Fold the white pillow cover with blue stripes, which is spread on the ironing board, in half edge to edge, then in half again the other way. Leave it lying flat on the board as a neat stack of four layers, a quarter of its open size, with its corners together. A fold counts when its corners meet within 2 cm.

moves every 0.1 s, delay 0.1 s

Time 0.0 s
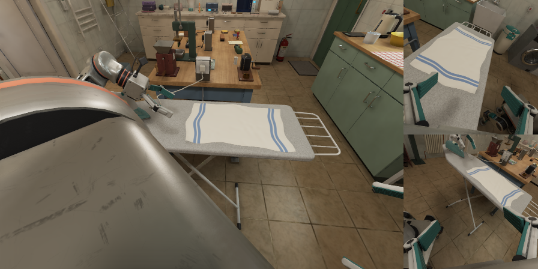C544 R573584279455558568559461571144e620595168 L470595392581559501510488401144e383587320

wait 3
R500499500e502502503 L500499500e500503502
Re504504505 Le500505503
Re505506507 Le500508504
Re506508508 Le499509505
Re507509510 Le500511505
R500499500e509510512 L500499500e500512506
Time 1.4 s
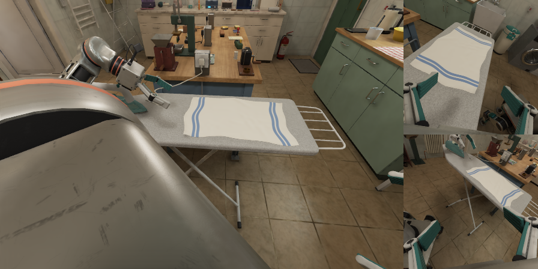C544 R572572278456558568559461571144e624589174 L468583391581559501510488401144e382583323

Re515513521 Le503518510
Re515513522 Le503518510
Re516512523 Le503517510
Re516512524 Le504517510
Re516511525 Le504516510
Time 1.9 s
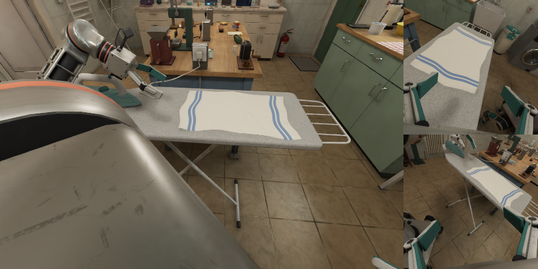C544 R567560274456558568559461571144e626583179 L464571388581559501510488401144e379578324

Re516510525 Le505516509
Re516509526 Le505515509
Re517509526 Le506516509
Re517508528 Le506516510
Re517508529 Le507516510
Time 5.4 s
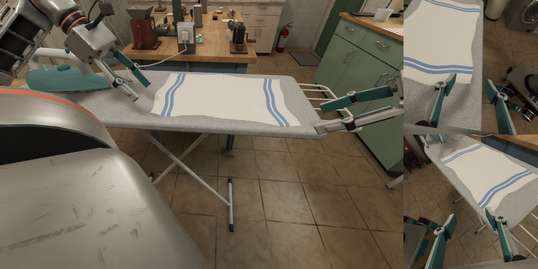C544 R571559330442570542554495584072e606552227 L453560362560579488482499402072e366557320

R511514535497500501500 L503511495
R507509522 L502507497501503502500
hold
R502501505500501499500
hold
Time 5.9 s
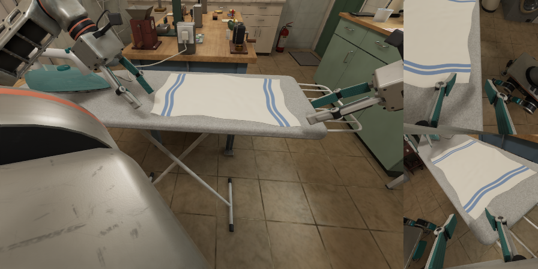C544 R575565343440570538554500584072e594542239 L454564360556582486476500403072e366556320

hold
R500500500
R499503500500500500465 L501503500500500500460
R496508501 L502508500501500500460
R489515505502500499500 L506515499502500500460
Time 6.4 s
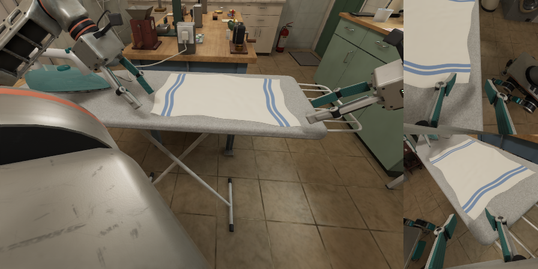C544 R575565343441571538554500584072e594541239 L454564360556582486476500403072e366556321

R480523509503500498500 L511523499504500499466
R477525510504500498500 L513525499504500499500
R481524508503500498500 L511523499
R488519505 L506519500502499499500
R495515502 L503515500
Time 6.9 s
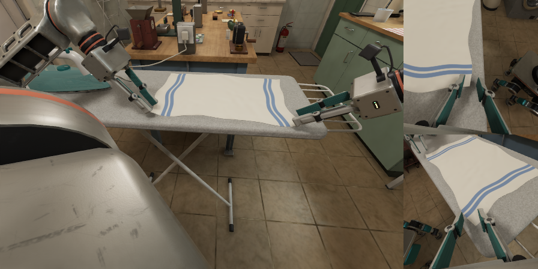C544 R568573346442571541554496584037e594549239 L458572360556582489476504403031e366559318

R498512501 L501512500
R500510500 L500510500
R501507501500500500497 L500507501
R502507503 L500506503
R503507505500500500493 L501506505500500501494
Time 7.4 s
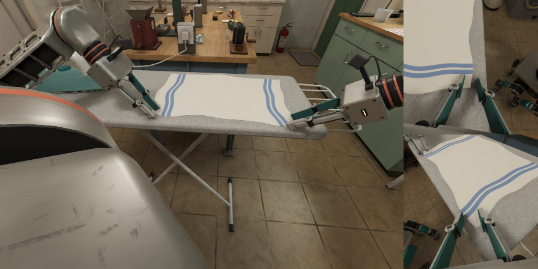C544 R567577347442570541554495584035e593552239 L459576360557581490476505403031e366561317

R504507507 L501506506
R506507508500501499491 L501506507501500501487
R507507509 L502506509
R507507510500501498490 L502506511502500500493
R507507510 L503506511
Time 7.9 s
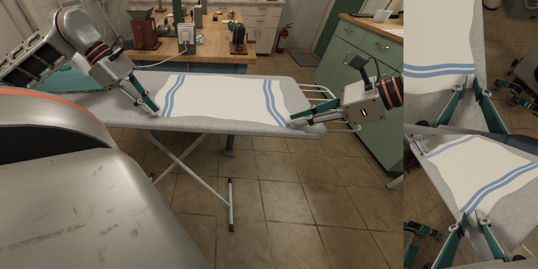C544 R568577348441570540554497584023e592551241 L459577361557582489476503403020e366561318

R506507509501501498492 L503505511502500500494
R507507509 L503505511
R505506507500501499495 L502505509
R505506506 L502505508502499500495
L501505507
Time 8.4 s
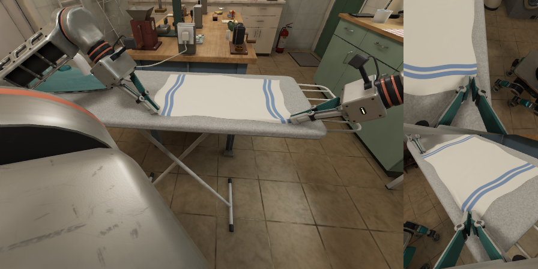C544 R569577350442570542554495584002e590548243 L460577363557582489475504403004e366560320

hold
hold
hold
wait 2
Re500496500 L500505503500500501500
R502505503499500499500 L500504503499500501500
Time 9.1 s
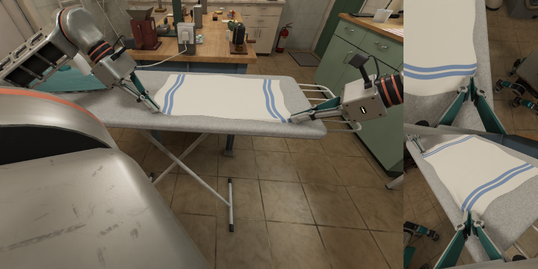C544 R569577350442570542554495584002e589548243 L460577363557581490476505403002e366560319

R503503503497500501500 L500501503497500501500
R502497500495500502500 L500495502495500502500
R501484494 L499483496
R499472485497501501500 L499471486
R497464471 L497465471
